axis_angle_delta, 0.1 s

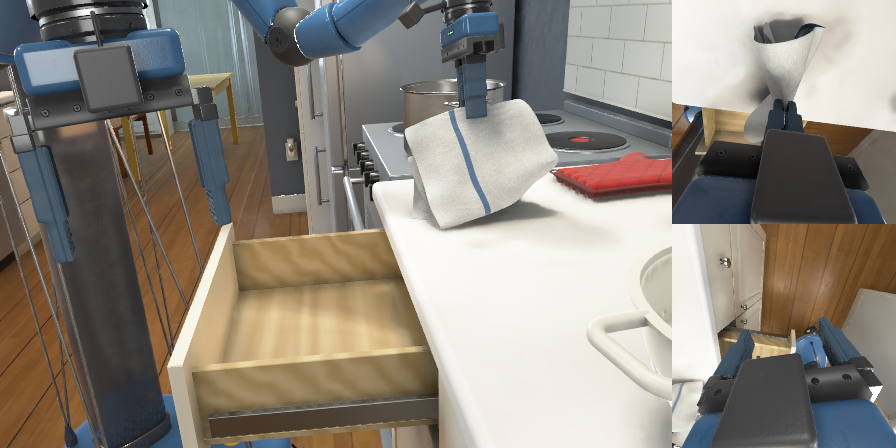R 697 -282 1081, 12 -1 -99, -43 -90 -4, 94. L 647 263 1068, 17 -13 -98, 77 -60 21, 7. Camera 1048 -461 1206, -64 68 -35, 74 67 -7

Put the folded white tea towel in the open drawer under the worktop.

right position: 0.0 0.0 0.0
left position: -0.5 -1.1 0.3; rotation: -0.37 -0.83 -0.41 1.2; gripper: 0.8
